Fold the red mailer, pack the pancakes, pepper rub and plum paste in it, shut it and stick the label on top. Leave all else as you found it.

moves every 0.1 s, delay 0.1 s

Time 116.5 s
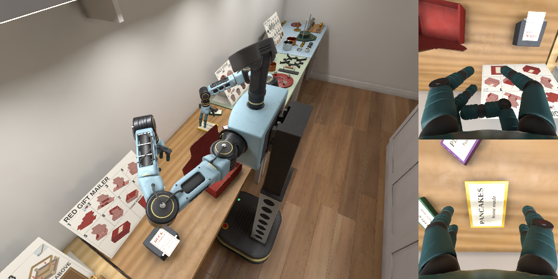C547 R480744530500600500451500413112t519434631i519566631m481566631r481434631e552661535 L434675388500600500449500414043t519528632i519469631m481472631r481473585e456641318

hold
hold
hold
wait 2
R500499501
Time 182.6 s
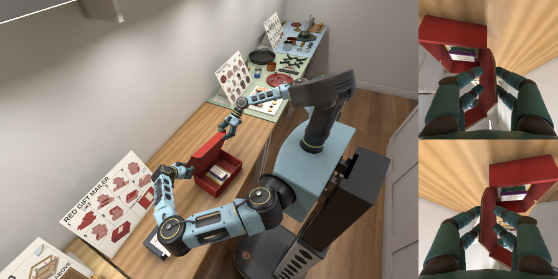C547 R506719466446571455564500423013t519485631i519515631m481515631r481486631e606652475 L456719408536571561414500551015t518516631i519485631m481485631r481515631e464660306

Rt500506500i500494500m500494500r500506500 Lt500496500i500505500m500505500r500495500
Rt500506500i500494500m500495500r500506500 Lt500496500i500505500m500505500r500495500
Rt500506500i500494500m500495500r500506500 Lt500496500i500505500m500505500r500495500
Rt500504498i500494497m500493497r500507497 Lt500495500i500505500m500505500r500495500
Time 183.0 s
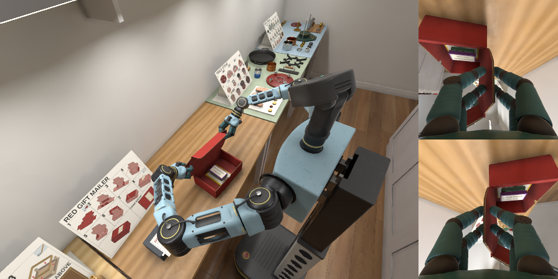C547 R506719466446571455564500423001t519491632i519508631m481510632r481492632e606652475 L456719408536571561414500551005t518512631i519490631m481490631r481509631e464660306

Rt500513493i500482489m500480489r500518489 Lt500501500i500505500m500500499r500495500
Rt500520487i500471479m500469479r500529479 Lt500492496i500511494m500514493r500488494
Rt500522486i500469477m500467476r500531477 Lt500484491i500523486m500527484r500476485
Rm500468477 Lt500477486i500531477m500535475r500468475
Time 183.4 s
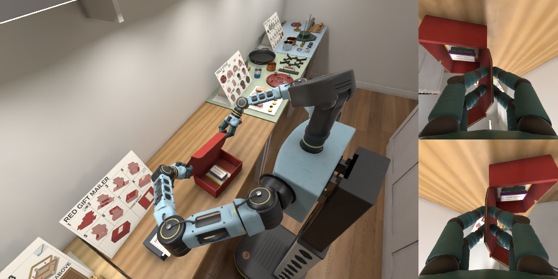C547 R506719466446571455564500423000t519493630i519506630m481508631r481495630e606652475 L456719408536571561414500551000t518510630i519494631m481491631r481506631e464660306

Ri500470479 Lt500479488i500529479m500534477
Lm500533477r500469477
R501499499 L501499498
hold
R502499499
R502499499
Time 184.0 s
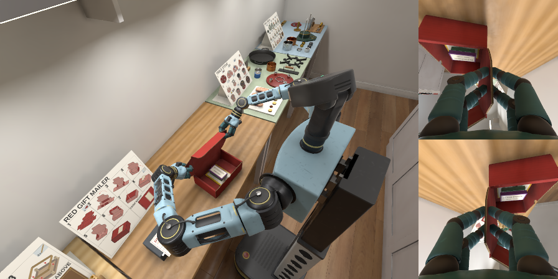C547 R506719466446571455564500423000t519493630i519506630m481508630r481495630e606652475 L457719408536571561414500551000t518508629i519495630m481492630r481505631e464660305

hold
R502499499 L502499499
R503499497500505500500 L504499497500496500500
R506499493500512500500 L508499495500488500500
R508499490500519500500 L511499493500481500500
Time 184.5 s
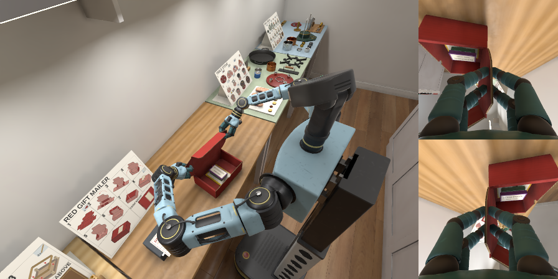C547 R506719465444571456562500421000t519493630i519506630m481508630r481495630e608652475 L457719408535571562413500549000t518508629i519495630m481493630r481505631e464660303

R509499489500522500500 L513499494500478500500
R507499489500523500500e510481501 L512499495500477500500
R505500490500523500500e504478501 L511499497500477500500
R503500490500523500500e499479501 L510499499500477500500
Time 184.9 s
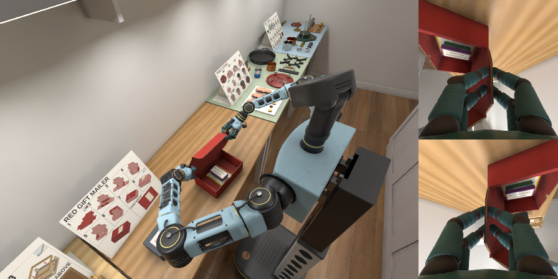C547 R508719462435571473539500408000t519493630i519506630m481508630r481495630e613646475 L460719406517571568403500524000t518508630i519496630m481492630r481505631e465656296

R503500489500523500500 L511499500500478500500
R502500488499522500500 L511500500500478500500
R501500488499523500500 L512500501501477500500
R500500489500523501500 L511499503501477500500
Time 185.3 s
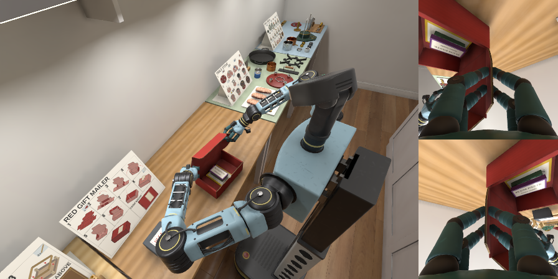C547 R509719460431571491513500401000t519493630i519506630m481507630r481495630e615645475 L463719406498571570400500498000t518508629i519496630m481493630r481505631e466656294

R498500490501524501500 L510499504501477500500
R497499490501523501500 L509499505500477500500e499516513
R497499490501523501500e484517500 L510499505500476500500i500528480m500531478r500468476e498516517
R496499490500523501500 L510499505500476501500
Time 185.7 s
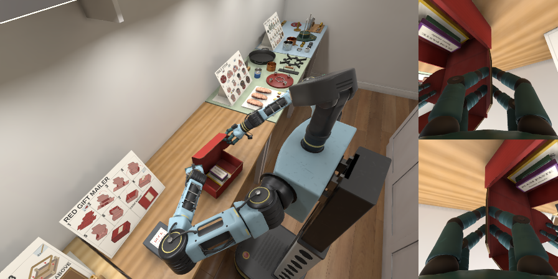C547 R509719457431571511485500401000t519493630i519506630m481507630r481495630e614653474 L466719406479571567405500470000t518508629i519496630m481493630r481506631e467661297

R496499490500523501500 L510499506501477501500
R496499490500523500500 L509499506501477501500
R495499490501523500500 L509499507501477500500
R495499490501523500500 L509499507500477500500
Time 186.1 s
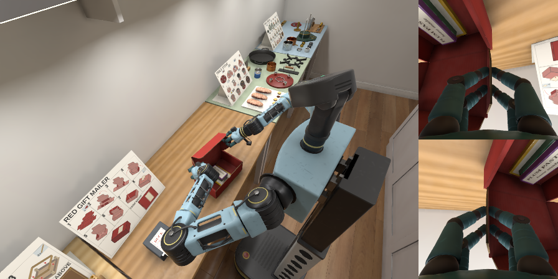C547 R508719455435571527461499408000t519493630i519506630m481507630r481494630e609656474 L468719407463571560415500447000t518508629i519496630m481494630r481506631e466666302

R494500490501523500500 L509499507500477500500
R497501489503520503500 L510501504502480503500
R502504488506514507500 L512504500506486507500
R508507487510508512500t500520489m500470479 L514507495509492512500
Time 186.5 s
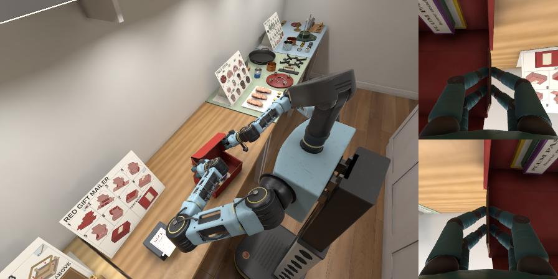C547 R507719452445569546436500423000t519493630i519506630m481507630r481494630e596664472 L470719409446570548434501425000t518508629i519495630m481494630r481506631e468674314

R512510487513504515500 L515509491512497516500
R513512487515501517500e497522490 L515512489514499518500t500481490r500467475
R513514487515500517500 L515514489515500518500
R512516488515500517500 L514515490515500518500e512518499
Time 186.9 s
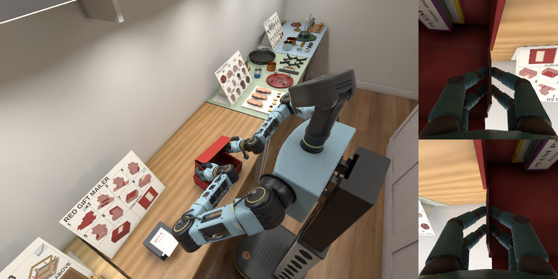C547 R511722448436551558432499427000t519493630i519506630m481507630r481494630e595671469 L474722406433551554438501421000t518508629i519495630m481494630r481506631e472681313

R512517489516500517500 L514516491514501518500
R510514491513500515500 L512513493512501515500
R506509494r500532477 L508508496507501510500
hold
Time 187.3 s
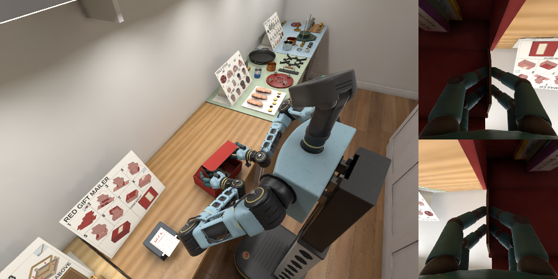C547 R514727445429528564432498426000t519493630i519506630m481507630r481494630e594678465 L478727403426528561438503422000t518508629i519495630m481494630r481507631e476686313

R501502498502500500500
hold
hold
Rt500510495i500483491m500483491r500518490
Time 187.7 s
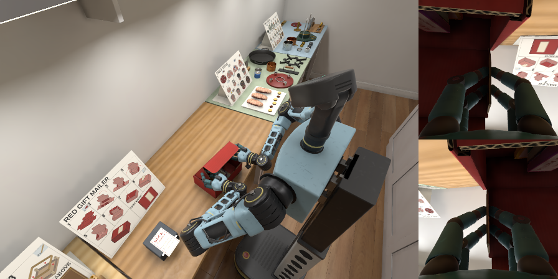C547 R514727445428526565432498426000t519493630i519506630m481507630r481494630e594679464 L478727403425526561438503422000t518508629i519495630m481494630r481507631e476686313

Rt500499500i500499500m500501500r500501500 Lm500530479r500466474
Rt500498500i500502500m500502500r500498500
Rt500496500i500504500m500504500r500496500
Rt500490500i500512500m500511500r500489499
Rt500475500i500525500m500523501r500475499
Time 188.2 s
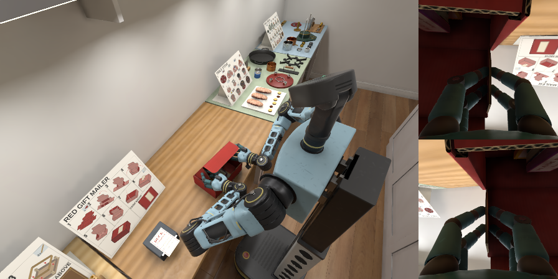C547 R514727444428526565433498426007t519487630i519510630m481511630r481488631e594679464 L478727403425526561437503422000t518508629i519496630m481494630r481506631e476686313

Rt500472499m500522501r500471498
Rt500480499i500517500r500482499 L501500500
R501499500t500495500r500494500
Rt500504501 Lr500466473
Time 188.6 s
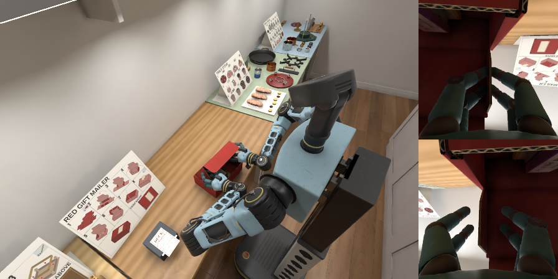C547 R514727444428526565433498426054t519462630i519532631m481531631r481464630e594679464 L479727403425526561437502422000t518508629i519496630m481494630r481506631e476686313

R507497495
R517494485
R527491475r500501500
R532489470
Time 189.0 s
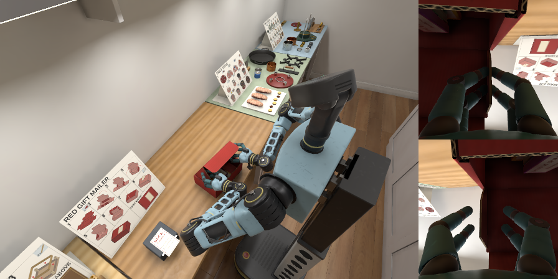C547 R519726440428526565433499426050t519467631i519533631m481532631r481466631e595680464 L479727403425526561437502422000t518508629i519496630m481494630r481506631e476686313

R534489479e521512495
R536491495500500500500e537505501
R537493516500499498500
R536495532500498495500
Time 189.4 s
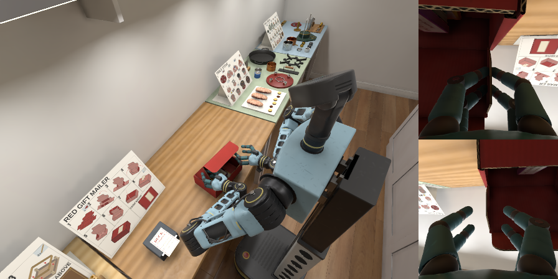C547 R531723437428528564433499426050t519467631i519533631m481533631r481467631e606682464 L479727403425526561437502422000t518508629i519496630m481494630r481506630e476686313

R524492541499496489500
R505488542497495481500
R489481536496493475500
R481476528496490471500
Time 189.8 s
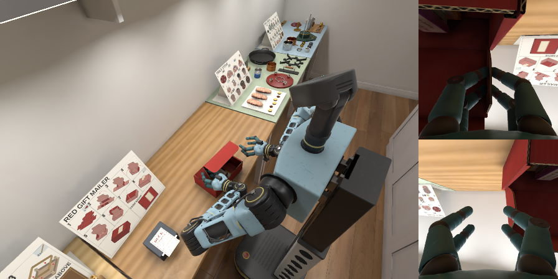C547 R536720449431540560437507423050t519467631i519533631m481533631r481467631e618670469 L479727403425526561437502422000t518508629i519496630m481494630r481506630e476686313

R480472519497487470500
R483470513498484471500
R485469508498482471500e494463508
R486469507498481472500
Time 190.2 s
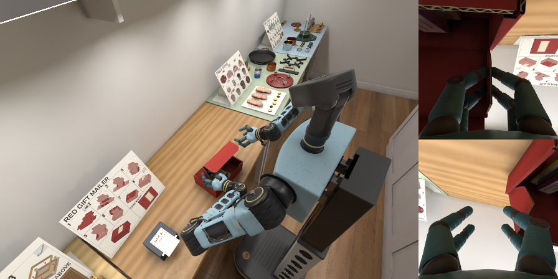C547 R529710457442567546459526412050t519467631i519533631m481533631r481467631e621653473 L479727403425526561437502422000t518508629i519496630m481494630r481506630e476686313

R485469506498481471500
R485470505498481471500
R483473499497479472500
R480479490497478475500
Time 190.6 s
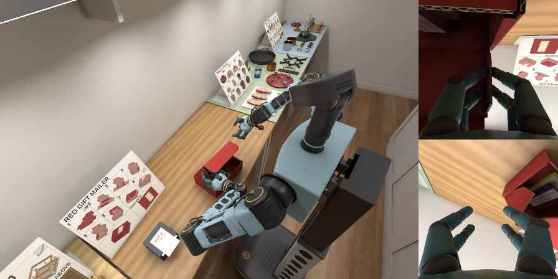C547 R524700458459585533491532406050t519467631i519533631m481533631r481467631e613643475 L479727403425526561437502422000t518508629i519496630m481494630r481506630e476686313

R477486476496475477500
R473494463495473480500
R471498455494472482500
R470501451494472483500e440494487
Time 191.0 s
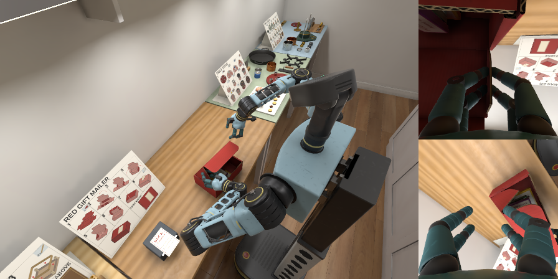C547 R515697448475595517529524407050t519467631i519533631m481533631r481467631e596639475 L479727403425526561437502422000t518508629i519496630m481494630r481506630e476686313

R470502450494471483500e439496482
R469502450494471483500e440498477
R470503452493472484500e442502472
R473506455494475486500
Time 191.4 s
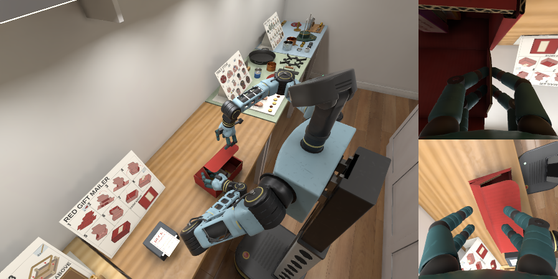C547 R504698430492600504562508422050t519467631i519533631m481533631r481467631e574638467 L479727403425526561437502422000t518508629i519496630m481493630r481506630e476686313

R479513465495480490500
R489524479498488494500
R497527492502495501500
R502523498507499509500 Lt501482491i500527481m500531478r500466473
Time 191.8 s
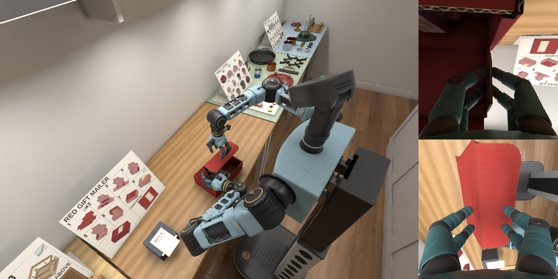C547 R498705421502600500576498435050t519467631i519533631m481533631r481467631e563642460 L479727403425526561437502422000t518508629i519496630m481493630r481506630e476686313

R503513500509500511500
R502506499506500508500
hold
hold
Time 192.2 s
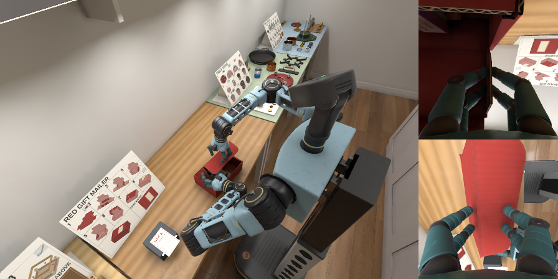C547 R498708421492599507575511435050t519467631i519533631m481533631r481467631e564642461 L479727403425526561437502422000t519508630i519496630m481493630r481506630e476686313

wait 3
Lt500490496i500515492m500517491r500480489
Lt500501500i500501500m500501500r500501500
Lt500502500i500498500m500498500r500502500
Lt500504500i500496500m500496500r500504500
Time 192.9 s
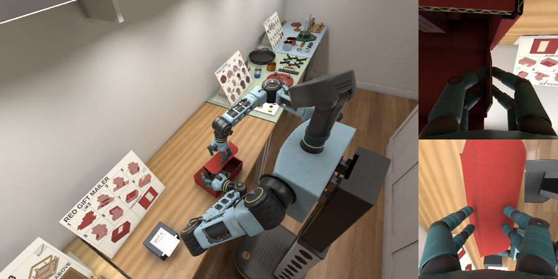C547 R498708421492599507575511435050t519467631i519533631m481533631r481467631e564642461 L479727403425526561437502422000t519511630i519494630m481492631r481508631e476686313

Lt500507500i500489500m500491500r500509500
Lt500509501i500488501m500490500r500511500
R502500500 Lt500506501i500491501m500493500r500508500
Rm500501500 Lt500502501r500504500
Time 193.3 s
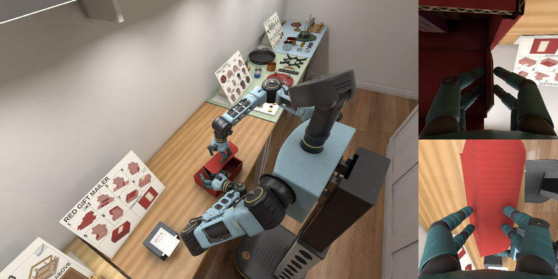C547 R498708421492599507575511435050t519467631i519533631m481533631r481467631e564642461 L478727403425526561437502422019t519519631i519484631m481483631r481517631e476686313

L507497494t500499500
R501500500 L518493485
L529490476i500499500
L534488472e505504490
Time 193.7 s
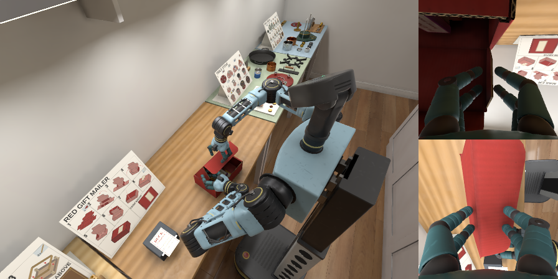C547 R498708421492599507575511435050t519467631i519533631m481533631r481467631e565642461 L483726399425526561437502422019t519518631i519483631m481482631r481518631e477687311

L525489468500501500500e502498485
L507492464499502500500e496487474
L486496460497502499500e490473460
L469498459496502498500e489461452
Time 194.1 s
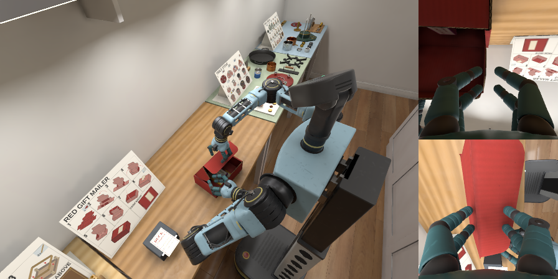C547 R499708421492599507575511435050t519467631i519533631m481534631r481467631e564642461 L488723387427528562435501424020t519518631i519482631m481482631r481518631e476683302

Rm500499500 L459498467493501494500
L454497480490501490500
L462496491490500489500
L478496497
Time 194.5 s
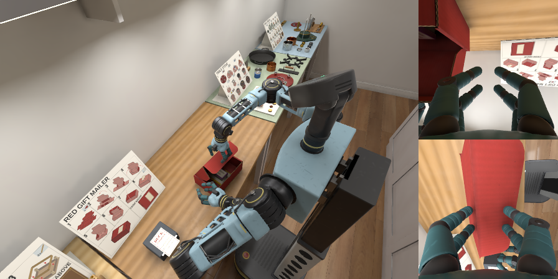C547 R498708421492599507575511435050t519467631i519533631m481533631r481467631e565642461 L473722378431541560434500425020t519518631i519482631m481482631r481518631e473668288

hold
hold
L501499501
hold
R503504500501500502500
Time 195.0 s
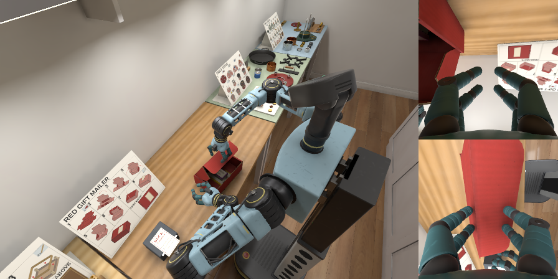C547 R498708421492599507575511435050t519467631i519533631m481533631r481467631e564642461 L470722378432544559435500424020t519518631i519482631m481482631r481518631e473666286

R504512501503500503500
R503519503501500501500
R500522505496501495500m500500501
R498522504493500493500
